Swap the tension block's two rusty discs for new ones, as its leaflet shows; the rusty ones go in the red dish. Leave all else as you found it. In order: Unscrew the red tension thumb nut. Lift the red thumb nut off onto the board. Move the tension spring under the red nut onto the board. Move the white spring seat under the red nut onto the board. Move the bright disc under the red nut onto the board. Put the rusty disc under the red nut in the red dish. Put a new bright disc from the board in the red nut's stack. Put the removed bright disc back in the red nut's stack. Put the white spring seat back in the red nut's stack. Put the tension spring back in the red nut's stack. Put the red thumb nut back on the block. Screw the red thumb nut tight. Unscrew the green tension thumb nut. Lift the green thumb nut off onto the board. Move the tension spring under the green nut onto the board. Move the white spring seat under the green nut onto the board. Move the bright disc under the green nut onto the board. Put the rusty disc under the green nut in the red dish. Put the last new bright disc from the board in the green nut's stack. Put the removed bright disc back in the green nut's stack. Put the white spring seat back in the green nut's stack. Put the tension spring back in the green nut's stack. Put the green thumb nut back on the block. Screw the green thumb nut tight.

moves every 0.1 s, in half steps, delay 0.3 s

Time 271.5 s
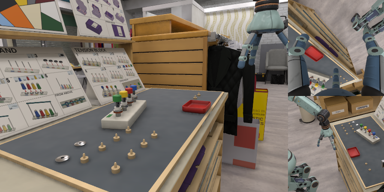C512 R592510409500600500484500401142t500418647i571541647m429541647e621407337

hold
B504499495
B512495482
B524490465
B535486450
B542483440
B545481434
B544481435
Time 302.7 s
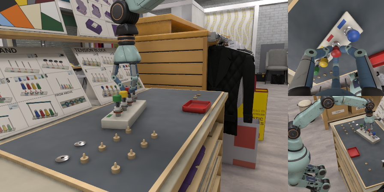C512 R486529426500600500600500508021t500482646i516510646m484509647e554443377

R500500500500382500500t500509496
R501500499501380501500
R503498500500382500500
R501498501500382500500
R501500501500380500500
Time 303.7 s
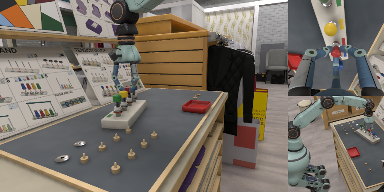C512 R486529426500600500432500574021t500482646i516510647m484509647e554443377

R500498500500380500500
R499500501500380500500
R500500500501380501500
R500498500501380501500
R500498500501380499500
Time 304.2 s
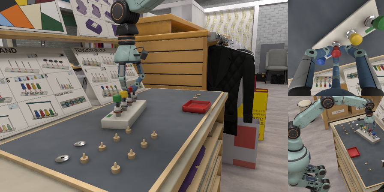C512 R486529426500600500404500471021t500482646i516510647m484509647e554442377

R500500500501380499500
R500498500500380500500
R500498500500382500500
R499500499501380501500
R499498499501390501500
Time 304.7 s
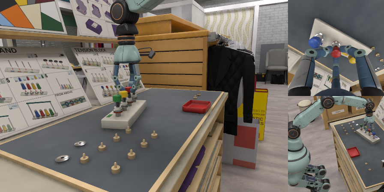C512 R486529426500600500485500401021t500482646i516510646m484509647e554443377

R500496500500432500500m513494494
R500494500500476500500
hold
hold
hold
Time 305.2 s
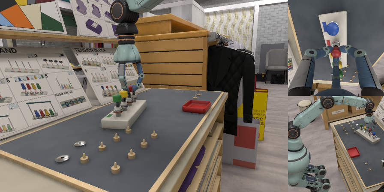C512 R486529426500600500566500425021t500482646i516509646m484510647e554443377

R501484499
R504470499500504500500
R519470494500532500500
R534482487500562500500
R550512480499574499500
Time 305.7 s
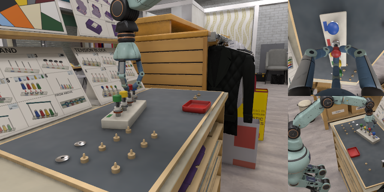C512 R486526426500600500566500425021t500482646i516509646m484510647e555442377

R559542478499578499500
R559564478500578500500
R554572479500578500500
R552572479499578499500
R546568482499576499500
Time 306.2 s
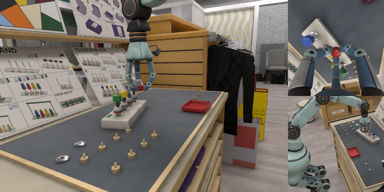C512 R498529422500600500512500401021t500482646i516509646m484510647e561432374

R534550487500576500500
R524534491500572500500
R513524496500544500500
R504518499t500506498i491496496m509495495
R500510500500502500500t500502500i497499499m503498499
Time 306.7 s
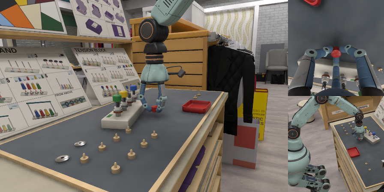C512 R509546417500600500443500418021t500482646i516509646m484510647e563430373

Rt500499500i501501500m499501500
Rt500497499i503502500m498502500
Rt500495500i504502500m496503500
Rt500496500m497502500
hold
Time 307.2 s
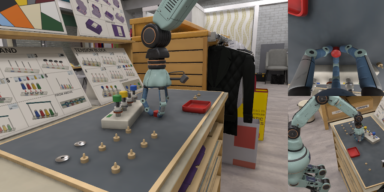C512 R510549417500600500433500426024t500481647i517510647m483510647e562431374

Rt500499500m499500500
Rt500499500
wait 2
R500480500t500505500i495497500m505497500
R497458500
R490436504t500505500i495497500m505497500
R476422509t500503499i496498498m504498498
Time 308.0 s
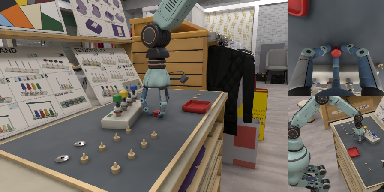C512 R510549417500600500433500426032t500476647i521512647m479512647e562431374

R456424517t500506497i492495496m508495496
R435434525t500501500i500499500m500499500
R420454531i502501501m498501501
R415468533
R430480525
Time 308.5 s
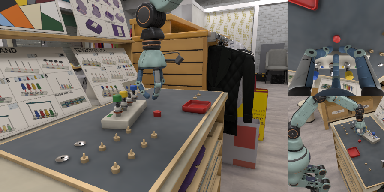C512 R505532419499600500433500426016t500483646i513508645m487508645e565427371

R453488517
R476494509500500500500
hold
hold
hold
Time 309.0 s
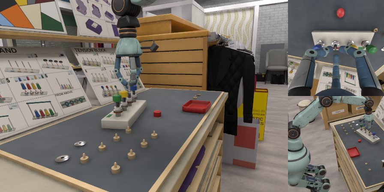C512 R487523426500600500433500426019t500482646i515509646m485509646e555440376

R499516501
R500532503
R501540501
R500536500t500505500i496498500m503498500
R500532500
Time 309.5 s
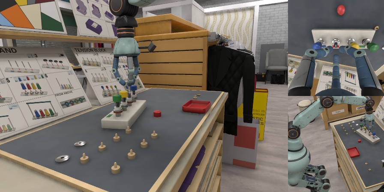C512 R486524426500600500433500426019t500482646i515509646m485509646e554442377

R500526500t500505500m504498500
R500516500t500505500i496498500m504498500
Rt500505500i496498500m504498500
Rt500502498i497498498m503498498
Rt500503497i495496496m505497496
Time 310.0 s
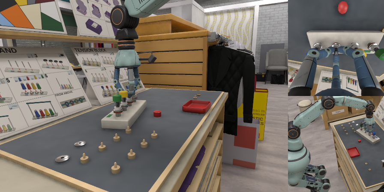C512 R486534427500600500433500426011t500487647i512507646m488507646e553445378

hold
Ri495497497
R500496500m504498499
R500482500
R500466500
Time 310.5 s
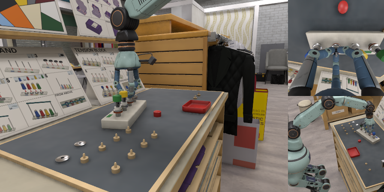C512 R486534426500600500433500426009t500488646i511506646m489506646e553445378

R500452500
R500444497
R503454483
R503466465
R504480436
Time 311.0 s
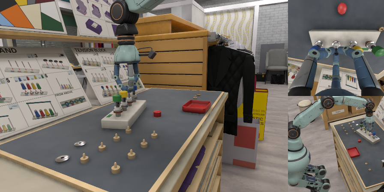C512 R486528426500600500433500426009t500488646i511506646m489506646e554443377

R506490415
R508496403
R506500401
R506502401
R506506404
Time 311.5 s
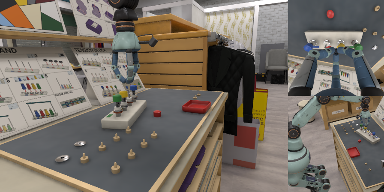C512 R486520413500600500433500426009t500488646i511506646m489506646e558432369

R506524415
R505546435
R503568462
R500580486
R502568496
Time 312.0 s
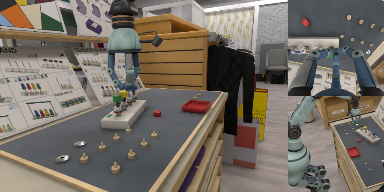C512 R488522388500600501433501426009t500488646i511506646m489506646e561424358

R500544500t500503499i496498498m505498497
R500522500
hold
hold
hold
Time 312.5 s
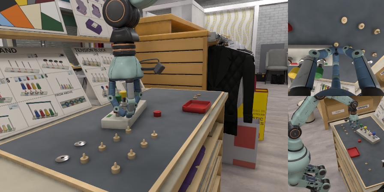C512 R488539383500600500433500426009t500488646i511506646m489506646e556428358

R500512500
R499524501
R499526501
R497522500
R500520500
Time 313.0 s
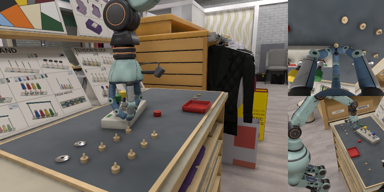C512 R488541382500600500433500426009t500488646i511506646m489506646e556429358

R500516500i497498499m503498499
R500508500t500501500i499499500m501499500
Rt500499500i501501500m499501500
Rt500497500i503502500m497502500
Rt500497500
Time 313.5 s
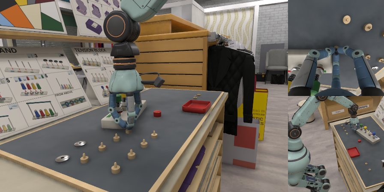C512 R488547383500600500433500426009t500488646i511506646m489506646e553432359

Rt500497500
Rt500497500
hold
Rm499500500
hold
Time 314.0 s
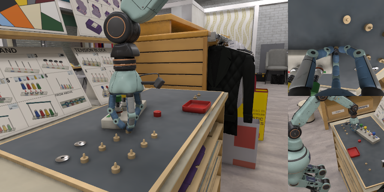C512 R488547383500600500433500426017t500484646i515508646m486508646e553432359

hold
R500484500
R500464500t500496500i504502500m496502500
R501440501
R501428504
R498420513
R498422521
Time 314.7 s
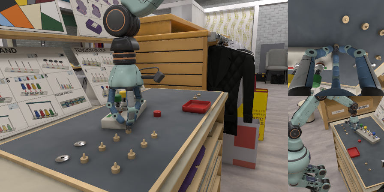C512 R488542383500600500433500426022t500481646i516509646m484509646e555430359

R497440535
R497462552
R495484573500500500500
R494498590
R494504596
